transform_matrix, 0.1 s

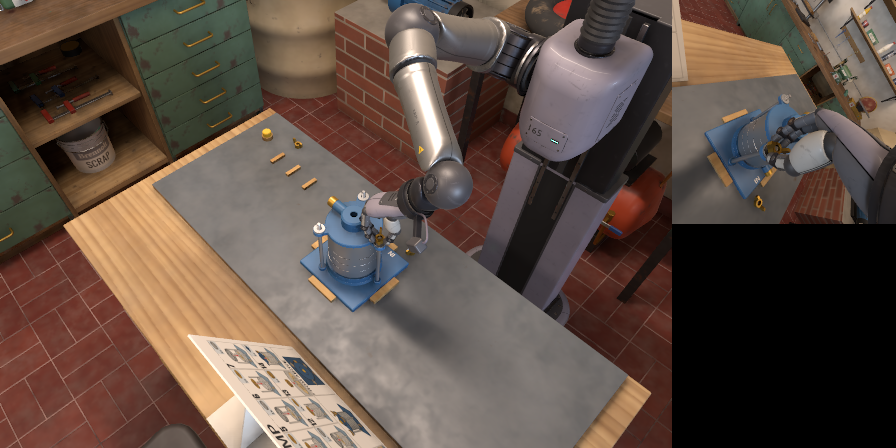R 524 -68 1034, 0 0 -100, 25 -97 1, 12, tips 12 25 104, 21 49 105, 5 51 104, -9 36 47. Base. Camera 937 292 1755, -41 -47 -78, -73 68 -3
matrix: 0.967 0.254 0.002 0.524 0.254 -0.967 -0.005 -0.068 0.001 0.005 -1.000 1.034; gripper: 0.012; thumb: 0.012 0.025 0.104; index: 0.021 0.049 0.105; middle: 0.005 0.051 0.104; ring: -0.009 0.036 0.047
base: 0.000 0.000 0.000

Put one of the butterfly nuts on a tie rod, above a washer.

matrix: 0.967 0.256 0.002 0.524 0.256 -0.967 -0.005 -0.068 0.001 0.005 -1.000 1.035; gripper: 0.015; index: 0.021 0.050 0.105; middle: 0.005 0.053 0.105; ring: -0.008 0.036 0.047
